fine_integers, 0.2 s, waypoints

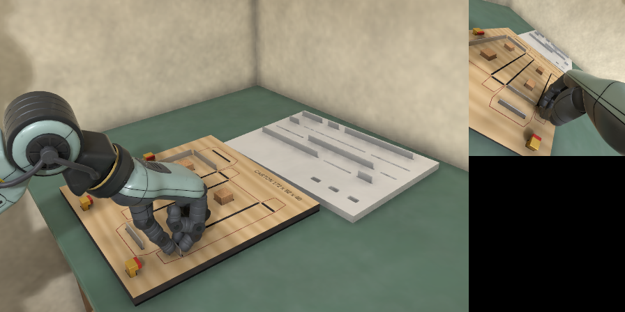R 458 -109 36, 5 -1 -100, 98 -17 5, 2, tips 19 45 148, 31 66 150, 8 66 150, -13 52 67. Base. Camera 176 -535 447, 61 63 -48, 70 -72 -5
45761,-10867,3552,23754,19931,434,156,1931,4535,14825,3067,6631,15007,846,6572,14993,-1337,5163,6737,0,0,0

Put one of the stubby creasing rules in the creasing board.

45753,-10875,3521,23754,19924,426,1815,1931,3535,14825,3072,7369,15009,844,7427,14998,-1337,5063,7337,-11,-1,-5
